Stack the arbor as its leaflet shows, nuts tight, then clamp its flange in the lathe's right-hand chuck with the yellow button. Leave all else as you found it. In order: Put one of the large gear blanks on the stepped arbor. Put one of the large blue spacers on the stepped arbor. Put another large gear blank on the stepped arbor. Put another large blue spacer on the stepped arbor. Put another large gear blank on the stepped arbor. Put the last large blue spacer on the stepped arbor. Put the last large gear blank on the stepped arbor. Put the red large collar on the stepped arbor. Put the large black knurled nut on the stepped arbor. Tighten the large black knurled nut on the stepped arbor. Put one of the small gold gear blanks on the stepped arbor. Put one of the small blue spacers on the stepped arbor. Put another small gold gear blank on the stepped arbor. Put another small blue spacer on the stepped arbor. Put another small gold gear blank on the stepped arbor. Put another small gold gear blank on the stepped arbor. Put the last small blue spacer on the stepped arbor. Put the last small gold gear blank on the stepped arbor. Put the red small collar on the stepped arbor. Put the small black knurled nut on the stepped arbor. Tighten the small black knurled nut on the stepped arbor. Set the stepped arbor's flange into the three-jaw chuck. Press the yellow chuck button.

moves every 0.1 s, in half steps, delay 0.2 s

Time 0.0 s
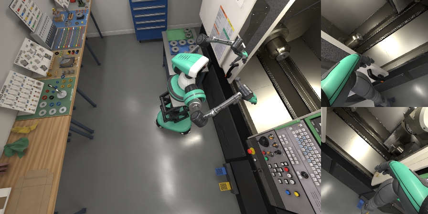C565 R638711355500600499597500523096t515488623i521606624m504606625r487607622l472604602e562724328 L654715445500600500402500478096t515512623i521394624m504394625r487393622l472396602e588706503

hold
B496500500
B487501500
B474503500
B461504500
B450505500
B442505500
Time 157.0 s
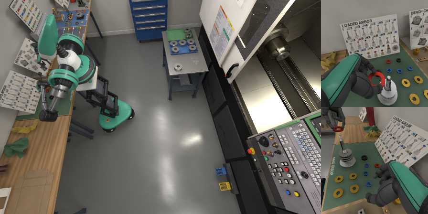C565 R168790517544587477454500411028t515517624i515577625m506544574r490540566l479539559e238742557 L203780439489587549598500521023t515479624i515428625m506455562r490457556l478459551e271744344

L488512549
L492532535
L496552516
L500572502t501493499i501507499e511522505
L502580500e516522504
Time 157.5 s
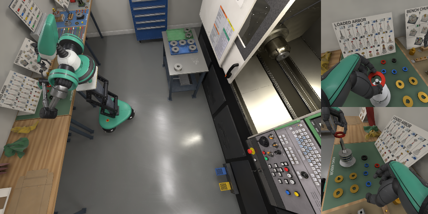C565 R168790518544587477454500411028t515517624i515577625m506544574r490540566l479539559e238742557 L200784449490587548598499521023t515479624i516428625m506455562r490457556l478459551e264750352

L502572500e515522506
L502556500t500491498i500509498e513518506
L502542500t500493499i500507498e510514503
L500534500t500494499i500506498e508512503
L500528500e506510503
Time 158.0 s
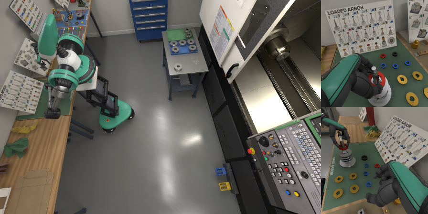C565 R168790517544587477453500411028t515517624i515577625m506544574r490540566l479539559e238741557 L200802449490587549598499521023t515479624i516428626m506455562r490457556l478459551e267755354

L502524498
L502514498
hold
hold
hold
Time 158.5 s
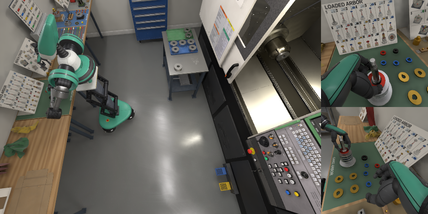C565 R168790517544587477454500411028t515517624i515577625m506544574r490540566l479539559e238742557 L201808449490587549598499521023t515479624i515428625m506455562r490457556l478459551e268757354

L500502500
L500506502
L500508502
L500508500502500502500
L500510500
L500512500t501493499i501507499
Lt501494499i501506499
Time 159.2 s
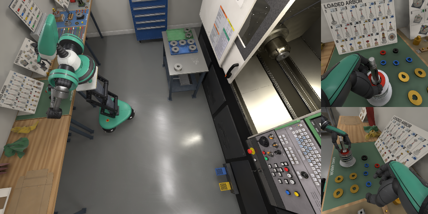C565 R168790517544587477454500411028t515517624i515577625m506544574r490540566l479539559e238742557 L200809450490587549598499521023t515479624i515428625m506455562r490457556l478459551e269758355

L500506500t500492499i501508499
L500506500t500490498i501510498
L500500500t500488497i501512497
Lt500486497i501514497
hold
hold
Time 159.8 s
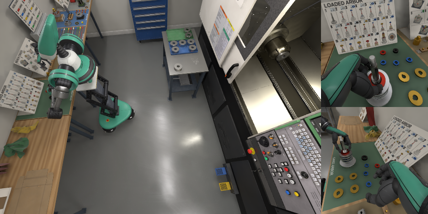C565 R169790517544587477454500411028t515517624i515577625m506544574r490540566l479539559e238742557 L200810449489586550598500521023t516479624i516428625m506455562r490457556l478459551e269759355

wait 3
Lt500488498i501512498m500500502r499500501
Lt500497499i500502499m500501506r499500503l501502502
Lt500506500i500493500m500502508r500502507l500501505
Lt499509500i499490500m500500506r500502508l501502507
Lt499511501i500489501m500500506
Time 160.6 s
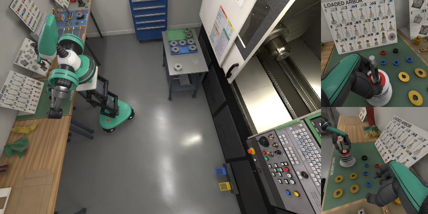C565 R168790517544587477454500411028t515517624i515577625m506544574r490540566l479539559e238742557 L200810449489586549598500521022t516479624i515428625m506456566r490457558l478460552e269759355

Lt499509500m500500505r500501503l501501504
Lt499503500i500499500r500500502
hold
Lt500498500r500500501
hold
L502492498
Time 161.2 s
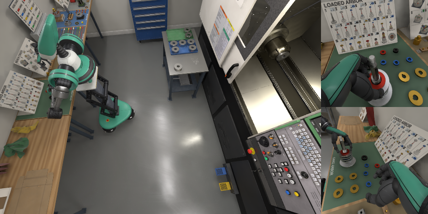C565 R168790517544587477454500411028t515517624i515577625m506544574r490540566l479539559e238742557 L200810449489586549598500521038t515490624i515418625m506457574r490459566l479461560e269759355

L503480494
L505474474
L510478451
L502484438
L487484440500502500500
L458480452
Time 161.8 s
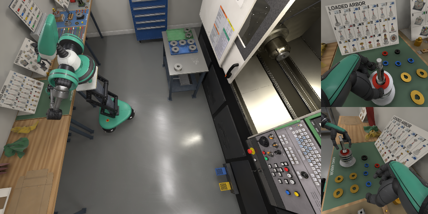C565 R168790518544587477454500411028t515517624i515577625m506544574r490540566l479539559e238742557 L201806446489586549598500521036t515488624i515418625m506457574r490460566l479461560e272755350

L428478467498504498500e472470497
L411486483498506498500e456478513
L412504493500506500500e453490524
L429534505500506500500
L445564517
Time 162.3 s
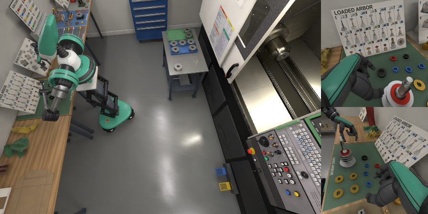C565 R169790517544587477453500411028t515517624i515577625m506544574r490540566l479539559e238741557 L189802434491587549598500518036t515488624i515418625m506457574r490460566l479461560e269748347

L460584527500504502500
L470592530500504502500
L478580528
L485558520500502500500
L493534511
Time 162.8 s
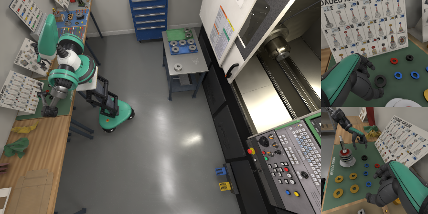C565 R168790517544587477454500411028t515517624i515577625m506544574r490540566l479539559e238741557 L175817438493587550599500514036t515488624i515418625m506457574r490460566l479461560e261754358

L500514504
hold
L502500500
hold
L496508501
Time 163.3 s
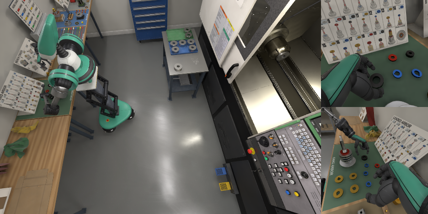C565 R168790517544587477454500411028t515517624i515577625m506544574r490540566l479539559e238741557 L173826441494586550599500513036t515488624i515418625m506457574r490460566l479461560e259758364

L492520499e493502511
L488532499498500502500e490506517
L486542498
L490542501
L494534499
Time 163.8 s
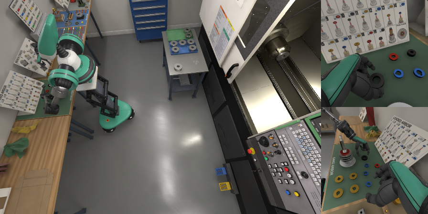C565 R168790518544587477454500411028t515517624i515577625m506544574r490540566l479539559e238741557 L171828441494587550599500513036t515488624i515418625m506457574r490460566l479461560e258759366

L498520500
hold
L502504498
hold
Li500501500
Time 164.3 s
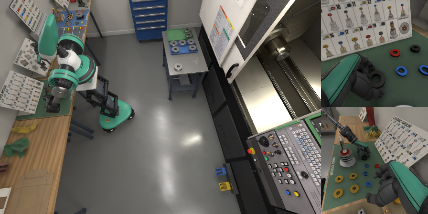C565 R168790517544587477454500411028t515517624i515577625m506544574r490540566l479539559e238742557 L169836441493587549599500513036t515488624i515418625m506457574r490460566l479461560e257761370

L500502500t499496500i500505500
hold
Li500505500
Lt499495500i500505500
Li500505500
Li500501500
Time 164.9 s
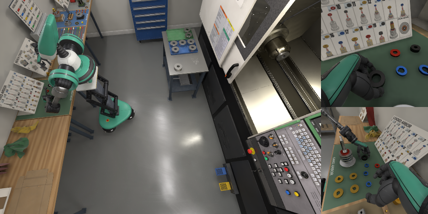C565 R169790517544587477454500411028t515517624i515577625m506544574r490540566l479539559e238742557 L170836441493587549599500513032t516486624i515423625m506457574r490460566l479461560e257761370

Lt500495499i501506499m500500499r500500499
Lt500487499i501513498m500500497r500500497l500500498
Lt500480497i502520496l501500497
Lt500479497m500500497r500500497
Lt500477496i502520496m500500497r500500497l501499497
Lm500500497r500500497
Lt500478496i502520495m500500497r500500497l500500498
Lm500500497r500500497l500500498
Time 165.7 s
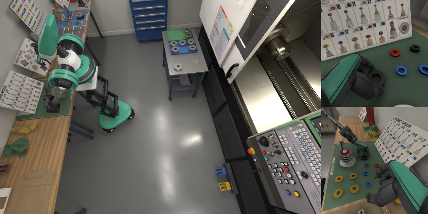C565 R169790517544587477454500411028t515517624i515577625m506544574r490540566l479539559e238742557 L170836441493587549599500513029t516485624i515426625m506457571r490460563l479461557e257761370

hold
L500492498m500500497r500499497l500499498
L500476498
L502450498500496500500
L511428495500490500500m500499498r500499498l500499499
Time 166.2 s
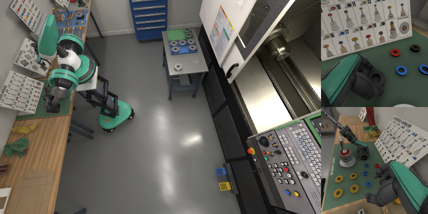C565 R168790518544587477454500411028t515517624i515577625m506544574r490540566l479539559e238742557 L170836441493587549599500513029t516485625i514426625m506457566r490460559l479460553e257761369

L526414489502482500500e524484457
L540406483502472500500e530486453
L550402484500466500500m500499499r499498499l500499499
L558406489500466500500
L563410496500468500500
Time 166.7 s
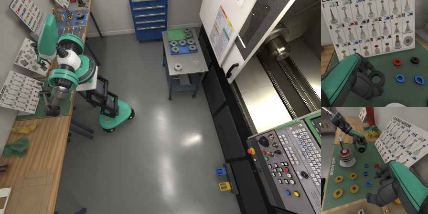C565 R168790517544587477453500411028t515517624i515577625m506544574r490540566l479539559e238741557 L175816438485587548596501528029t515485624i514426625m506456563r490458556l478459552e262758360

L570416505500470498500e514496486
L577420514500472498500e504500497
L580424518500472500500e499506506
L580430520500474500500e494512517
L574436519500476498500e487514525
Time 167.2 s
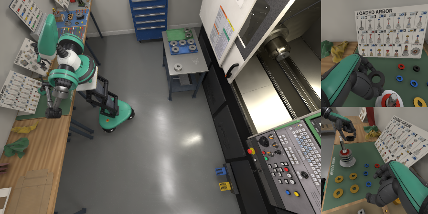C565 R168790517544587477453500411028t515517624i515577625m506544574r490540566l479539559e238741557 L192794438473587542585500553030t515485624i514426625m506455563r489457556l478458551e267757355

L560448518500482498500e485514526
L543464511500486498500e485512522
L525480507
hold
hold
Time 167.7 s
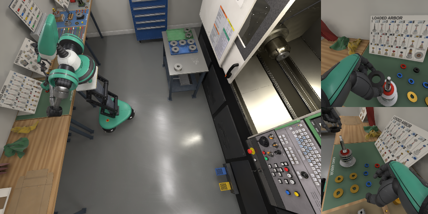C565 R168790518544587477454500411028t515517624i515577625m506544574r490540566l479539559e238742557 L207781441466587537574500567030t515485624i514426625m506455563r489457556l478458551e265760360

L502498500
L502498500
L493498507
L482502518
L472504531
L467508536500498502500
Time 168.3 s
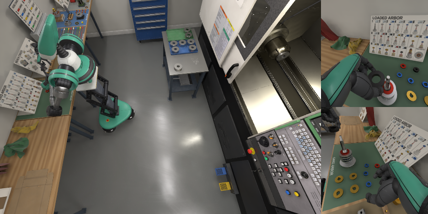C565 R168790517544587477454500411028t515517624i515577625m506544574r490540566l479539559e238742557 L207780442467587537574500567030t515485624i514426625m506455563r489457556l478458551e264761361

L472518531
L484534516
L495550505e508506499
L500558500
L500562498
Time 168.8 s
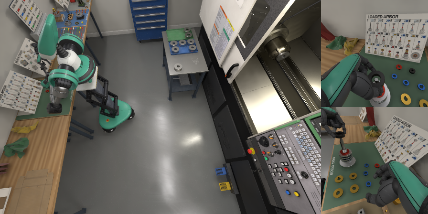C565 R168790518544587477454500411028t515517624i515577625m506544574r490540566l479539559e238742557 L200786449466587537574500568030t515485624i514426625m506455563r489457556l478458551e260763369

L502564498500502500500
L502556498
L502544500
L500526500
L502510500
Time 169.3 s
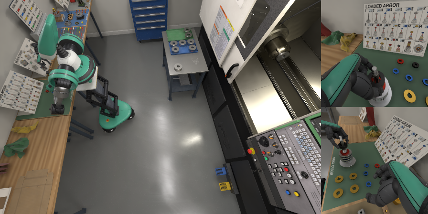C565 R168790518544587477454500411028t515517624i515577625m506544574r490540566l479539559e238742557 L200802449466587537574500567030t515485624i514426625m506455563r489457556l478458551e264766368

hold
hold
hold
L498502500
L498506500
L500508500e496498500
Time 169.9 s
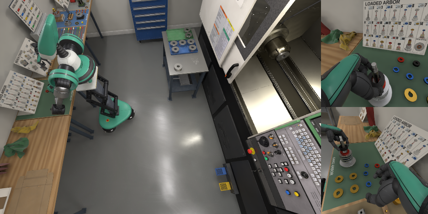C565 R168790517544587477454500411028t515517624i515577625m506544574r490540566l479539559e238742557 L201804449466587537574500567030t515485624i514426625m506455563r489457556l478458551e265767368

L502508500e496498500
L500510498
L500510500
L500510500
L500508500
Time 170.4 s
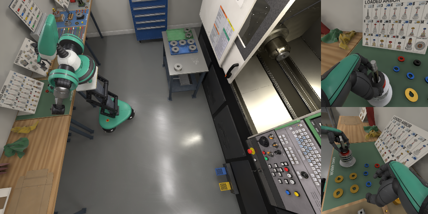C565 R168790517544587477454500411028t515517624i515577625m506544574r490540566l479539559e238742557 L200807449466587537574500567030t515485624i514426625m506455563r489457556l478458551e265767368

L500506498
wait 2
Ri500501500
Rt500496501i500505501m500500505r500500501
Rt500487502i502515502m499505524r500499515l501498506
Rt500478500i504520500m498530544r498510540l500502529
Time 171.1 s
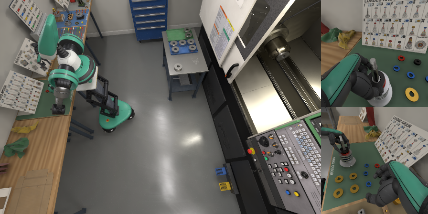C565 R168790518544587477453500411028t515517624i515577625m506544574r490540566l479539559e238742557 L200808449466586537574500567030t515485624i514426625m506455563r489457556l478458551e266768368

Rt500476498i505519499m496553544r497542554l496527547
Rt500483497i504515497m496553527r496566540l493557540
Rm501536508r499556516l493562516
Rm502517500r501530500l497537498
Rr501510498l500513495
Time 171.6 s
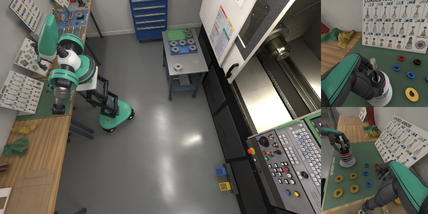C565 R168790518544587477454500411081t515493624i519599626m503580623r487561616l478549599e238742557 L200808449466586537574500567030t515485625i514426625m506455563r489457556l478458551e266768368

Rl500507496
R505502491496504498500l499507496 L500502500498514498500t501479496i503519496
R511508475493510493500 L498502498498536498500
R520516454486518486500 L496502498500566498500e507448430
R529524433478526479500 L494504497500592498500t500480496i503518496
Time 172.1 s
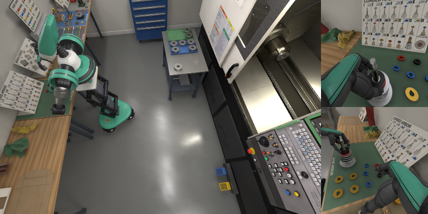C565 R169790517544586475453499412096t515488623i521603625m504606625r488606622l473601604e238742558 L200808449468587538576500565030t516484624i514426625m506455563r489457556l478458551e266767367

R532528423475530475500 L494504497500602498500e493416429
R532528423475530475500 L494504499502598498500t499481496
R531526431477528477500 L494504501502586498500t499482497
R525522445480522481500 L496502501502568498500e453420492
R522516456486518486500 L498502502502554498500
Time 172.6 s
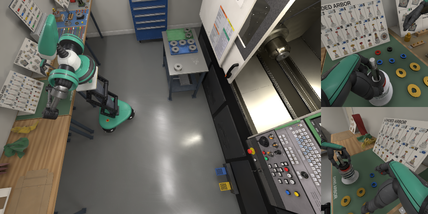C565 R176796500551572452435495424096t515488623i521603625m504606625r487606622l473601604e245749560 L200809449502587549600499496029t516483624i516424625m506455563r489457556l478458551e264750351

R517512460487516488500 L498502500500548498500e456444515
R519514462487516488500 L496502500500546500500
R519516458485516488500 L496502500500548500500e483510520
R522520450486518486500e522518501 L498502502500558500500e494550530
R525524445484520484500 L498502502500566498500e493564541
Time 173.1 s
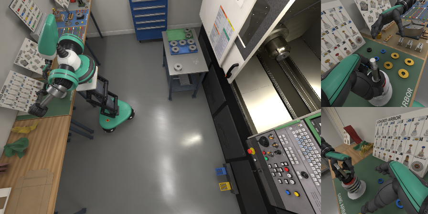C565 R181799488550558436423496436096t515488623i521603625m504606625r487606622l473602604e252755561 L200809449524587543588499452029t516484624i516425625m506455563r489457556l478458551e254734352

R527530445484520484500 L498502502500572498500
R528542441486518486500 L500502504500586498500
R527552443489514491500 L499502506500600498500
R522548456495508495500 L501502506500608498500
R513536473 L501502506500604498500
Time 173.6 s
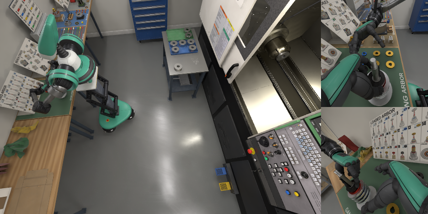C565 R187806473544541420413499451096t515488623i521604625m504606625r487606622l473602604e258762559 L200809450545587520542499409029t516483624i516424625m506455563r489457556l478458551e248745365

R505518489 L503500504498586498500
L504500502498564498500
R502498500500500500500 L502500500498538500500t501483497i501519497
R502498498 L502500498
hold
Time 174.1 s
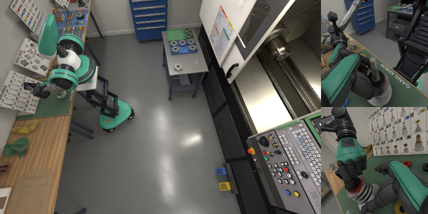C565 R190814466542538418411500454096t515488623i521604625m504606625r487606622l473602603e260767554 L200809450547586482465500406029t516483624i516424625m506455563r489457556l478458551e236743401

hold
hold
hold
hold
hold
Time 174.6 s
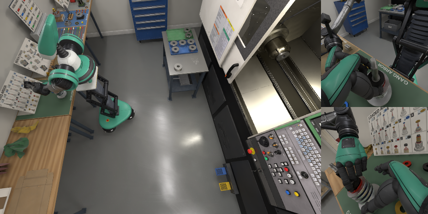C565 R191814466542537418411500454096t515488623i521604625m504606625r487606622l473602603e260767554 L200809450546586479459500409029t515483624i514424626m506455563r489457556l478458551e235742405

hold
R505504489 L504502500500498500500t501485497i502516497
R511508477 L508504501500496500500t501494499i501507499
R518512466 L508504501500496500500t501500500i500499500
R521512462 L506504501500492500500t501500500i500498500
R521514458e500508488 L502502498500474500500t501501500i500497500e503502448
R521514460 L499500496500452502500t500501500i500497500
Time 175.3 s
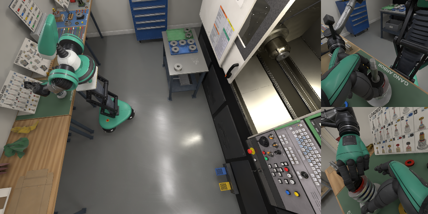C565 R192815463543537418411500454096t515488623i521604625m504606625r487606622l473603603e260768553 L200809450546586480460500408030t515485624i514425625m506455563r489457556l478458551e236743403

R521514460 L499500494500424502500t500503500i500494500m500500501
R521514460 L499500492500400502500m500501505r500501502l500500503
R519512464 L500498488500386502500m500501506r500502506l500501504e572506342
R516508472 L501498488502388502500m500500506r500502504l501502506e574488364
R510504485 L503498492504408502500t500499500i501500500m500500506r500502506l501501503
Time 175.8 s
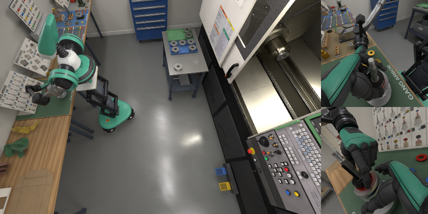C565 R198820452543537418411500454096t515488623i521604625m504606625r487606622l472603603e261771549 L201810450550587503510498400037t515489624i514418625m506455564r489457556l478458551e242746377

L502498498504428502500t500499500m500501505r500501505l501501502
R500500502500500498500 L502498500502438500500m500501504r500501505l500500502
L502500498500442500500r500500502e522480467
L502498496500446500500r500500501l500500502e527502475
L504498499502446500500
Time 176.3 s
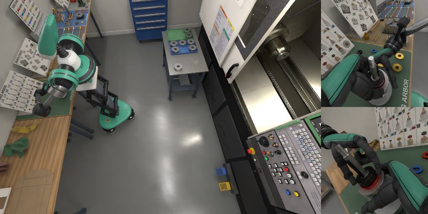C565 R200821448543537418411500454096t515488623i521604625m504606625r487606622l472603603e261772547 L201810449532587537576499436037t515489624i515417625m506457573r490460565l478460557e255741354

L504500499502446502500e549556492
L504500499500444502500l501501501
L504502499498430500500
L502502500498414502500
L502502500500400502500
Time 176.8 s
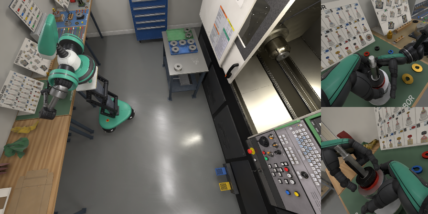C565 R200821448543537418411501454096t515488623i521604625m504606625r487606622l472603603e261772547 L201809449511587549598500478037t515488624i515417625m506457574r490460566l478460559e265749350

L504498500500390502500
L506498501500396502500e503580603
L506500503498416502500
L504502502496446501500
L502502502496474500500
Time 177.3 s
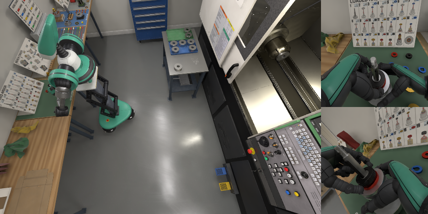C565 R200821448543537418411501454096t515488623i521604625m504606625r487606622l472603603e261772547 L200809449471586542581499558037t515488624i515417625m506457574r490460566l479461560e273771367

hold
hold
hold
hold
hold
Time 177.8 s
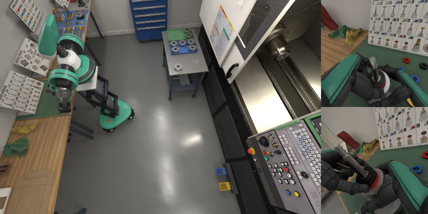C565 R200821448543537418411501454096t515488623i521604625m504606625r487606622l472603603e261772548 L200809449462587532565501576037t515488624i515417625m506457574r490460566l479461560e272775376

L500502500
hold
hold
hold
L500500500
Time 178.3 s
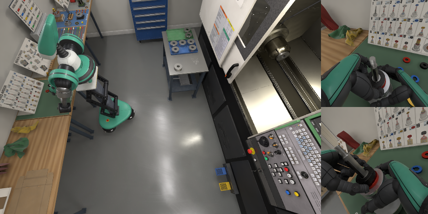C565 R200821448543537418411501454096t515488623i521604625m504606625r487606622l472603603e261772548 L200809449462587532565501576037t515488624i515417625m506457574r490460566l479461560e272775376

hold
Rt500510502i500496501m500496500r500496500l500496502 L500498500t500496500i500504500
R500498502500500502500t500515502i500490501m500490500r500490500l500492504 L500494500502502500500t500495500i500505500
Rt500516501i500490500m500488500r500488500l500490505 L500490502502504500500i500505500
R500498502t500512500i500493499m500488500r500488500l500489504 L500492500502506498500t500501500i500505500
Rt500499500i500493499m500488500r500488500l500495502 L498496500500512500500i500505500
Rt500502500i500501500m499500500r500495500l500499500 L496500498500532500500t500495500i500505500
R498500500t500509500i500499500m500502500r500499500 L496502498500556500500t500487498i501511498m500500497r500500497l500500498e503460428
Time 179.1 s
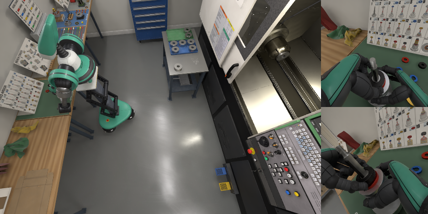C565 R200821448543537418411500454075t515503624i521592626m504594625r488594622l473592608e261772548 L200808449463587534567500574031t515486624i515422625m506457574r490460566l479461560e272775375

Rt500519500i500498501m500502500 L496502498500586498500t501481497i502516496l501500497
Rt500521500i500493501m500497500r500498500 L496502498500602498500t500483497i502516497m500500497
Rt501518500 L496502498502604498500t500482497i502518496m500500497r500500497l501499497e480412419
Rt501518499i500492500m500495500l499502499 L496502500502598498500t500484498m500500497
Ri500493500 L496500500502582498500i502519497m500500497r500500497l500500498
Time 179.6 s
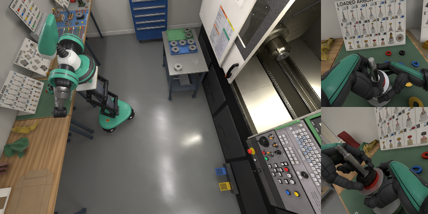C565 R200821448543537418411500454071t515506625i521590626m504593625r487592622l473587610e261772548 L200809450487587547596500527028t516483624i515424625m506456571r490460563l479461557e272764358

Rr500496500 L496500501502568498500m500500497r500499497l500500498
Ri500495500m500497500 L498500502502560498500
Rt502519499 L498502502502558498500i502519496m500500497r500499497l500499498
Ri500494500 L496502501500558500500
L498502504500562500500e473516535
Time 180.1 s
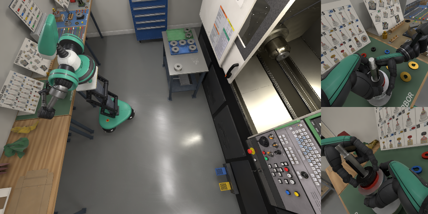C565 R200821448542538418411500454070t515505625i521590626m504591626r488591621l473586610e261772548 L200809450521587545591500459028t515482624i515424625m506456567r490459559l479460554e261744351

L500502504500564498500m500499498r500499499l500499498
L500502504500572498500
L501502508500590498500
L501502510502606500500r500499499
L503502510502612500500
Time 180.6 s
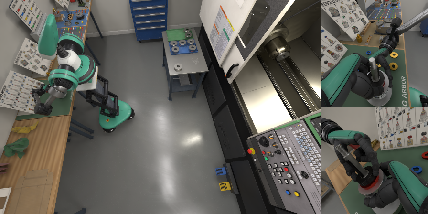C565 R200821448542538418411499454070t515506625i521590626m504591626r488591621l473586610e261772548 L200809450540587531562500421028t516483625i515424625m506456564r490459557l478459552e252746361

L505502511500604500500
L507502509498586498500t499482497r500499500
L505500507498562500500e477474620
L506500503498534500500
Li502515497
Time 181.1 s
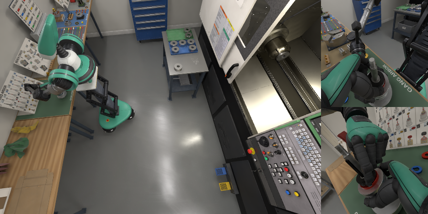C565 R200821448542538418411499454070t515506625i521590626m504591626r488591621l473586610e261772548 L201809450548587487472501404029t517485625i515426625m506455563r490458556l478458551e237745396

L502500500
hold
Rt503518499i499493500
Lt499487498i501510498
L502502502498498500500t500497500i500502500
